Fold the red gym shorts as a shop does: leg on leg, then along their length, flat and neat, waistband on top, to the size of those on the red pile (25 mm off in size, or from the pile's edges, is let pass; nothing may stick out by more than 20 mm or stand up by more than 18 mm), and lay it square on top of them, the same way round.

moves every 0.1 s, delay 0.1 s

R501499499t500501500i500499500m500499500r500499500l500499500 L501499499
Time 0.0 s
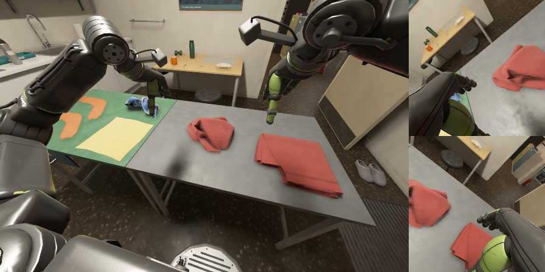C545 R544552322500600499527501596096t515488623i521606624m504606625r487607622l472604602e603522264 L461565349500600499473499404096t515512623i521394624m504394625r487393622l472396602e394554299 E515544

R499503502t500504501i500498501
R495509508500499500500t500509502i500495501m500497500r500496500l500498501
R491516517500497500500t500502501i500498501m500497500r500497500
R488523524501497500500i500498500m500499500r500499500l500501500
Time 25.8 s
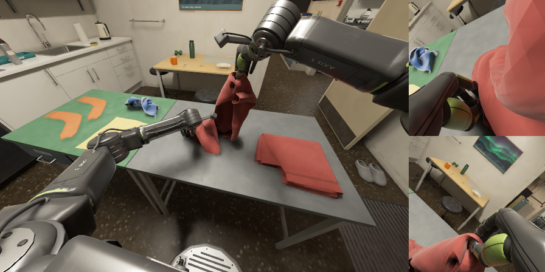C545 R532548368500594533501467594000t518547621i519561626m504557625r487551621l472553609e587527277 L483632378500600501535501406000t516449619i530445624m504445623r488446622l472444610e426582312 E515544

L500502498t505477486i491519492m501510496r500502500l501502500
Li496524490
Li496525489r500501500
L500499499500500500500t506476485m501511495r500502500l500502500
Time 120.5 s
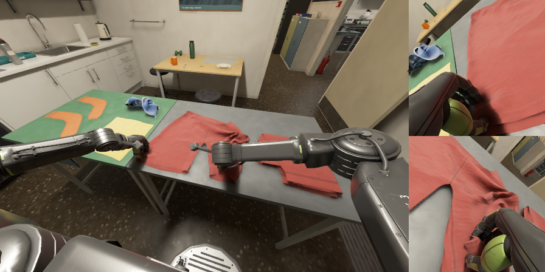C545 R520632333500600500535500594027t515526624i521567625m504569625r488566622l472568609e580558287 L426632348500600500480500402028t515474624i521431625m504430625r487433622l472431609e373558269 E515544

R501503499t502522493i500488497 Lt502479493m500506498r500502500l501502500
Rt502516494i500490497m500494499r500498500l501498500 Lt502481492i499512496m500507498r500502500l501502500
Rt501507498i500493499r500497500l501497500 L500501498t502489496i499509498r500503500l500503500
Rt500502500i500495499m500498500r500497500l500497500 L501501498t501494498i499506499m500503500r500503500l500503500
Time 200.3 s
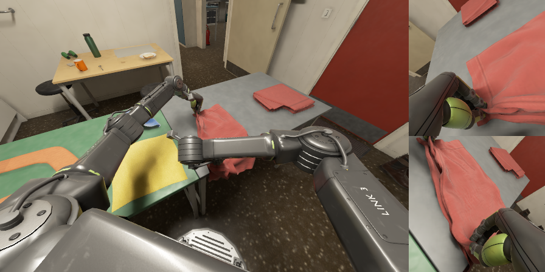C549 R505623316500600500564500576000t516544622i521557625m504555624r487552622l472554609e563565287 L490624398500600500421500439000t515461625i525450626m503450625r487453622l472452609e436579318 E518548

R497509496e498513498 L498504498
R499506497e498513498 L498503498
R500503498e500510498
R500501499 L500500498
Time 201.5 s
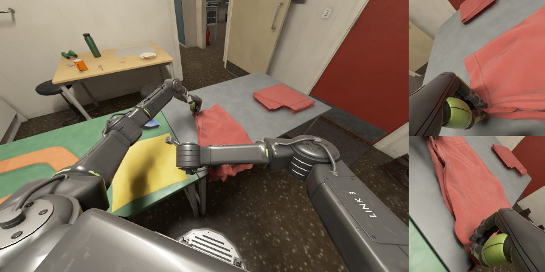C549 R503627315500600500564500576000t516544622i521557625m504555624r487552622l472554609e562571286 L489627398500600500421500439000t515461625i525450626m503450625r487453622l472452609e435580317 E518548

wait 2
Rt501507497i500495498m500501500r500505500l499505501 Lt502482493i495507497m501500499r499494501l499494501
Rt500490501i500507500m500511501r500515501l499513501 Lt501502498i497492500m500487501r499486501l498485502
Rt499477502i500515500m500515501r500520500l500519500 Lt501517499i498477501m500478501r499477501l500475501
Rt499474503i500517501m500516501r501514499l501514500 Lt501522500i499478500m500482500r500479499
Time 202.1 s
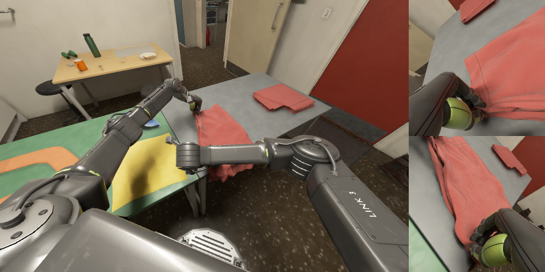C549 R503627315500600500564500576004t516541622i521560625m504561625r487561622l471562610e562571286 L489627398500600500421500439002t514461624i522446626m504443625r486444623l471442610e435580317 E518548

Rt499482501i500511500m500511500r500510499l501509499 Lt500519500i499481498m501486500r501486499
Rt500493500i500504500l501506499 Lt500508500i499493499r501493499l501494499
Rm500502500 Lm500497500
Rl500502500
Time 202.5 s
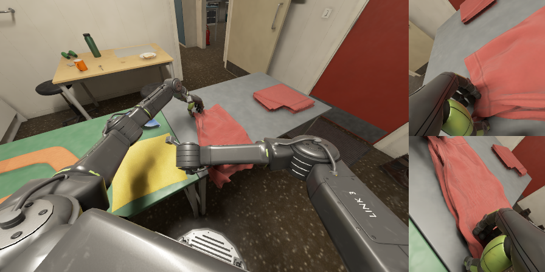C549 R503627315500600500564500576040t515519624i521574625m504574625r487574621l473576609e562571286 L489627398500600500421500439041t515481624i521425625m504426625r487426622l472424610e435580317 E518548

Lt500499500i500501500
hold
hold
hold
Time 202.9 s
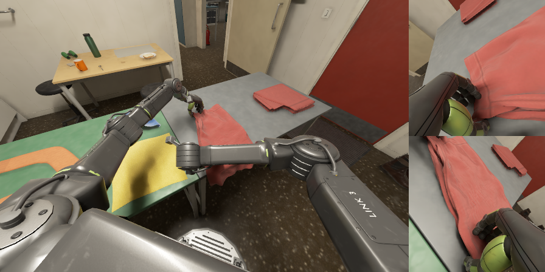C549 R503627315500600500564500576040t515519624i521574625m504574625r487574621l472577609e562571286 L489627398500600500421500439040t515481624i521426625m504426625r487425622l472423609e435580317 E518548

R501490498 L500491498
R501480497 L500482497
R501469496 L500471497
R504462495e505477503 L499465496500499500500
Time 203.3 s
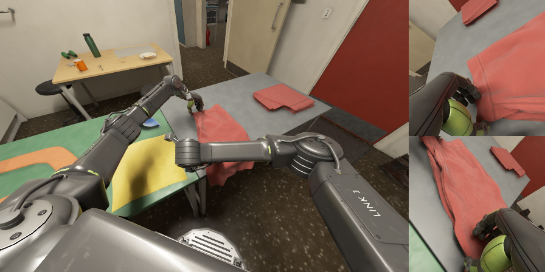C549 R504621315500600500564500576040t515519624i521574625m504574625r487574621l472577609e562569286 L488622397500600500421500439040t515481624i521426625m504426625r487425622l472423609e434579317 E518548

R515465493500498500500e517467501 L496468493500496500500
R527472492500496500500e529460498 L492474491501493500500
R535479491500496500500e535459493 L490480491500492500500
R538484489499496500500e537462488 L489485490500494500500
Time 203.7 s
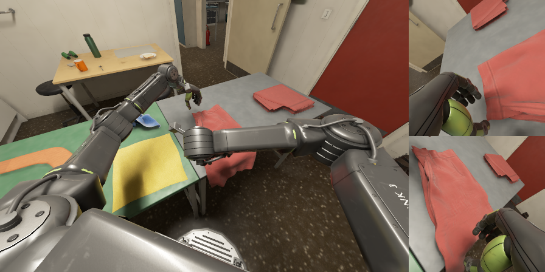C549 R512608312500600501562500579040t515519624i521574625m504574625r487574621l472577609e570555287 L486610395500600501426501433040t515481624i521426625m504426625r487425622l472423609e429575317 E518548

R539484490499497500500e535462484 L490483490500495500500
R539486490500498500500e535465480 L489487490500496500500
R539487490500498500500e537475477 L489488491500496500500
R540487490500498499500 L489487490500496500500
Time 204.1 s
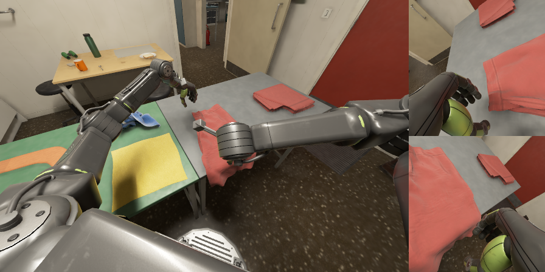C549 R529601308499600501558500581040t515519624i521574625m504574625r487574621l472577609e586538280 L480604392500600501431501427040t515481624i521426625m504426625r487425622l472423609e421574315 E518548

R540488490499498499500 L489487490500496500500
R540488490500498500500 L489488491499497500500
R540488491500498500500 L490488491499497500500
R540488491 L489488490500497501500
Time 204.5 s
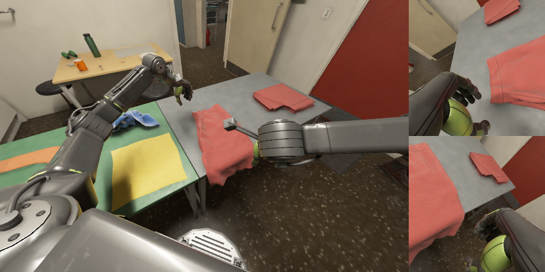C549 R546596304500600500555500583040t515519624i521574625m504574625r487574621l472577609e603534267 L475598388500600500435500424040t515481624i521426625m504426625r487425622l472423609e415573313 E518548

R539488490500498500500 L489488490500497501500
R538488490 L489489491500497500500
R529491492 L492491493500498500500
R518494495500499499500 L496494495500499500500
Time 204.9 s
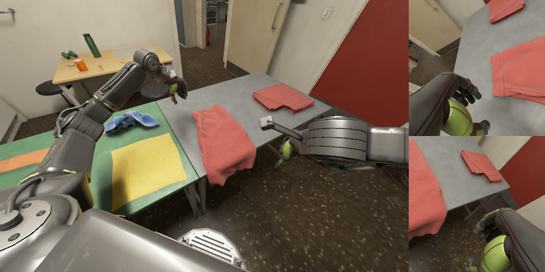C549 R562591300499600500554500584040t515519624i521574625m504574625r487574621l472577609e618534250 L470594385500600500439500421040t515481624i521426625m504426625r487425622l472423609e410572311 E518548

R508497498 L498497498500499500500
R502499499500500500500 L499499499
hold
hold
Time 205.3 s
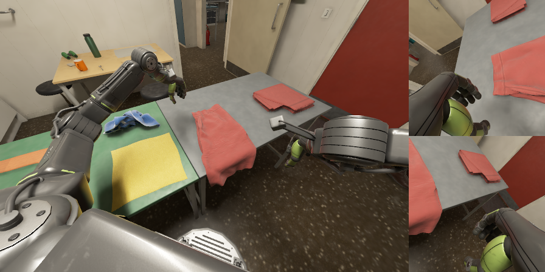C549 R566591299500600500553500585040t515519624i521574625m504574625r487574621l472577609e621535244 L470593384500600500440500420040t515481624i521426625m504426625r487425622l472423609e409571311 E518548

hold
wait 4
B500498503
B499492510
B498483521
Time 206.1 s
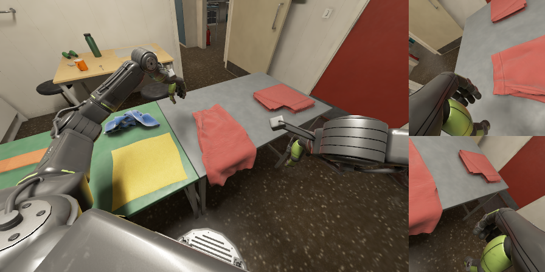C549 R566590299500600500553500585040t515519624i521574625m504574625r487574621l472577609e621535244 L470593384500600500440500420040t515481624i521426625m504426625r487425622l472423609e409571311 E518548

B497473532
B497465543
B496457552
B496451559
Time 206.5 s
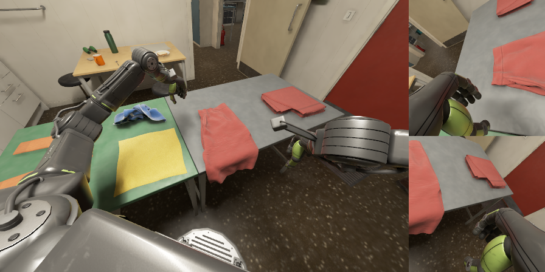C549 R566590299500600500553500585040t515519624i521574625m504574625r487574621l472577609e621535242 L470593384500600500440500420040t515481624i521426625m504426625r487425622l472423609e410571314 E518548

B496446565
B496442571
B496439575
B497438576
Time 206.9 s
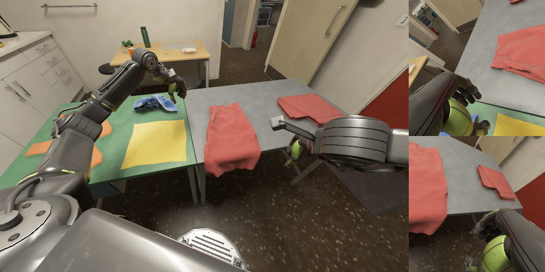C549 R566591299500600500553500585040t515519624i521574625m504574625r487574621l472577609e619535242 L470593384500600500440500420040t515481624i521426625m504426625r487425622l472423609e409571315 E518548

B497438576
B496439575
B496441573
B496445568
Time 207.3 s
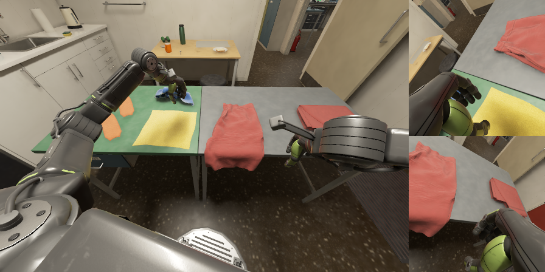C549 R566591300500600500553500585040t515519624i521574625m504574625r487574621l472577609e619535243 L470593384500600500440500420040t515481624i521426625m504426625r487425622l472423609e409571315 E518548

R499499499 B496450561
B497456554
B497463546
B497471536
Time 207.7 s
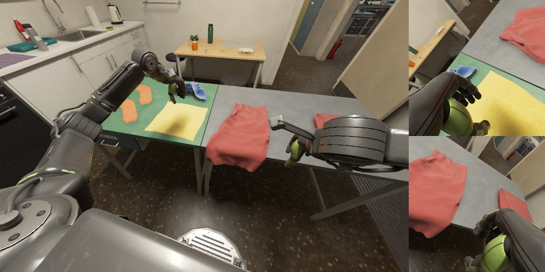C549 R565591300500600500553500585040t515519624i521574625m504574625r487574621l472577609e619535244 L469593384500600500440500420040t515481624i521426625m504426625r487425622l472423609e408572314 E518548

B498479525
B499488514
hold
hold
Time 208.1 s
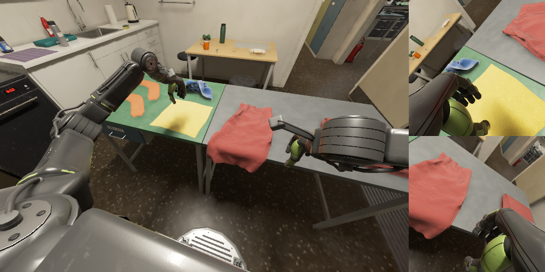C549 R565591300499600500553500585040t515519624i521574625m504574625r487574621l472577609e620535245 L469593384500600500440500420040t515481624i521426625m504426625r487425622l472423609e408571311 E518548

B500500500 E499500
E486500
E462500
E439500
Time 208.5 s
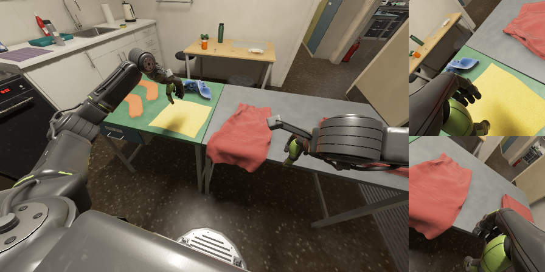C549 R563591301500600500550500586040t515519624i521574625m504574625r487574621l472577609e621535248 L465593383500600500442500418040t515481624i521426625m504426625r487425622l472423609e407571308 E516548

E432500
E447500
hold
hold
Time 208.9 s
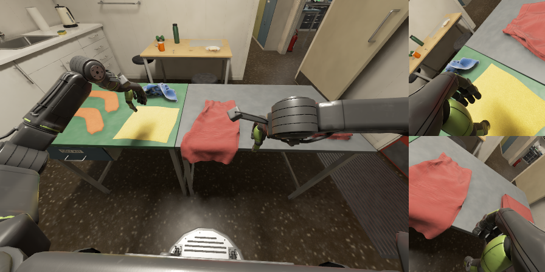C549 R541591315500600500527500596040t515519624i521574625m504574625r487574621l472577609e610535278 L425593369500600500465500406040t515481624i521426625m504426625r487425622l472423609e388571281 E501548

hold
hold
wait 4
R499501498499500501500
R497503496498501503500
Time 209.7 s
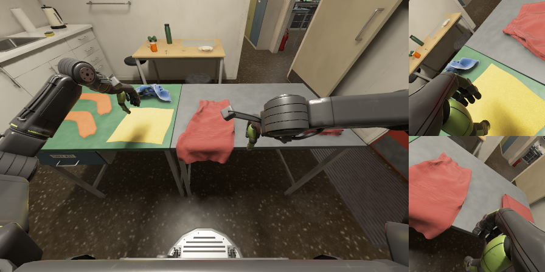C549 R538591316500600500524500597040t515519624i521574625m504574625r487574621l472577609e608535281 L421593367500600500467500405040t515481624i521426625m504426625r487425622l472423609e386571279 E500548

R494505494496501505500
R491506492494502507500
R489507490493503509500e501513503
R487509488492503510500e503517503
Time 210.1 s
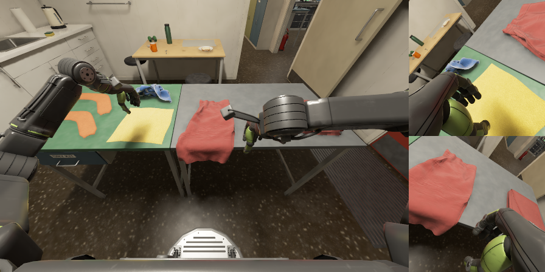C549 R535593314493600494526508596040t515519624i521574625m504574625r487574621l472577609e608536282 L421593367500600500467500405040t515481624i521426625m504426625r487425622l472423609e386571279 E500548

R486510485490503512500e503517501
R483510484488504514500e502518501
R481509482486506515500e501520502
R480508480484507516500e502524501
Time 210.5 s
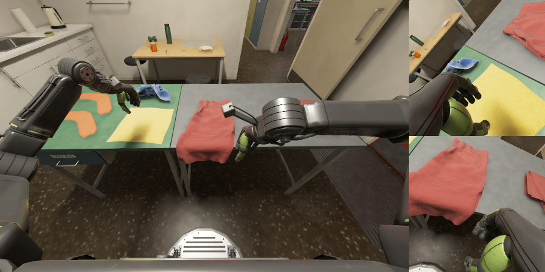C549 R528597307474595480528527592040t515519624i521574625m504574625r487574621l472577609e609544283 L421593367500600500467500405040t515481624i521426625m504426625r487425622l472423609e386571279 E500548

R479506479482508517500e504524499
R479503479481510518500e504525497
R478500479479511519500e503527496
R478497479477512519500e503529495
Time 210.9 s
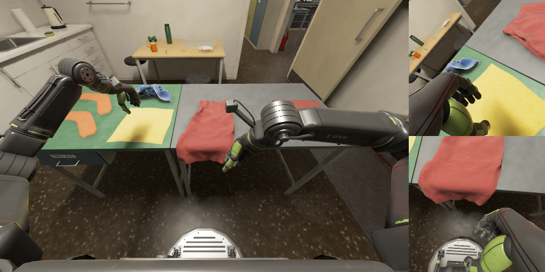C549 R517600298448577462528557577040t515519624i521574625m504574625r487574621l472577609e610555283 L421593367500600500467500405040t515481624i521426625m504426625r487425622l472423609e386571278 E500548

R478493480476513520500e502529493
R480490483474515520500e503530490
R483487485471516519500e505531487
R486484488470516519500e504531485
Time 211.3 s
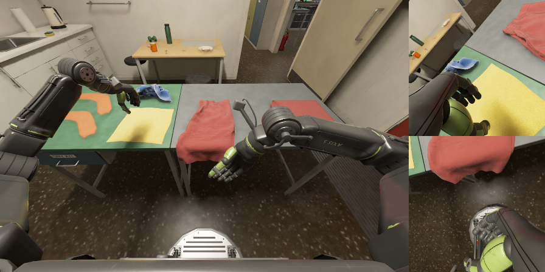C549 R506596289421541454519587545040t515519624i521574625m504574625r487574621l472577609e611567280 L421593367500600500467500405040t515481624i521426625m504426625r487425622l472423609e386571279 E500548

R489482491468517518500e505531482
R493481493466517517500e504529480
R497480497464516517500e504526478
R501480501463516516500e505526475
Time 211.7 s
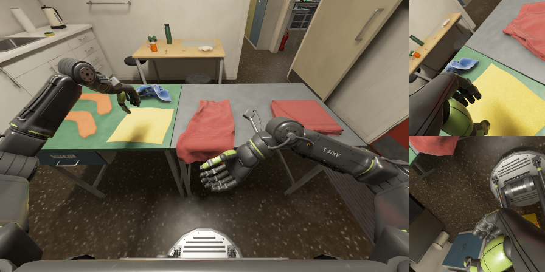C549 R500587286405496469498600495040t515519624i521574625m504574625r487574621l472577609e613581272 L421593367500600500467500405040t515481624i521426625m504426625r487425622l472423609e386571279 E500548

R505482505462516515500e504524473
R509484509461515515500e504522472
R513486514461515514500e505519470
R517489517460514514500e504517470
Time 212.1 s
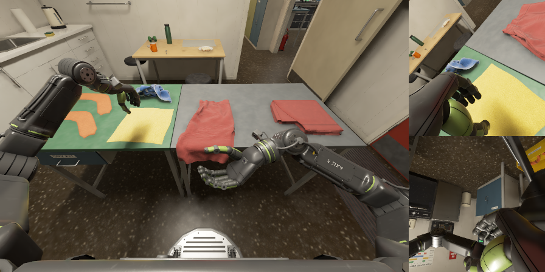C549 R502578290406465506468577445040t515519624i521574625m504574625r487574621l472577609e615591260 L421593367500600500467500405040t515481624i521426625m504426625r487425622l472423609e386571279 E500548

R521493518460514514500e504515468
R524498520461513514500e505512467
R526502520462512513500e504508468
R528505520462512513500e504506468
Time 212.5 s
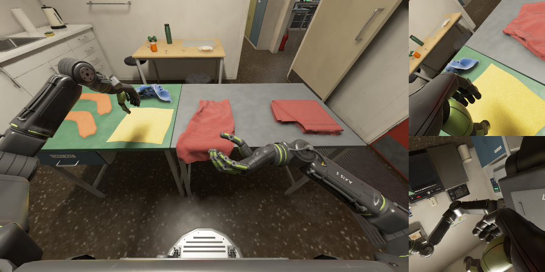C549 R511574300420464548442525422040t515519624i521574625m504574625r487574621l472577609e618597246 L421593367500600500467500405040t515481624i521426625m504426625r487425622l472423609e386571279 E500548

R529509519462512514500e504504468
R530512518464511514500e504501470
R531514515466510513500e503499471
R531516513468510513500
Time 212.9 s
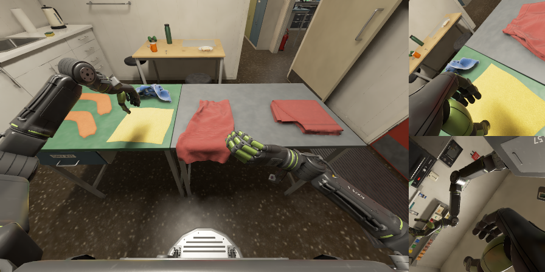C549 R524579310437487576430468436040t515519624i521574625m504574625r487574621l472577609e620598233 L421593367500600500467500405040t515481624i521426625m504426625r487425622l472423609e386571279 E500548

R530518511469510513500
R530519509470509512500
R529519506472509512500
R527519504475509512500
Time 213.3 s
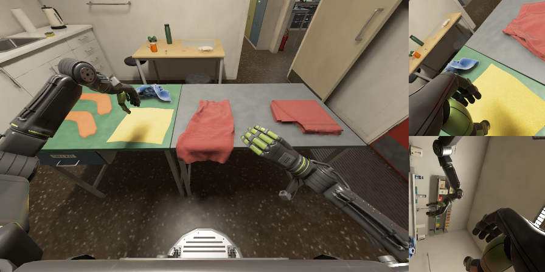C549 R538589316448516584433432472040t515519624i521574625m504574625r487574621l472577609e621595222 L421593367500600500468500405040t515481624i521426625m504426625r487425622l472423609e386571279 E500548

R525518502477508511500
R523517501478507510500
R521516499480507510500
R519514498482507509500
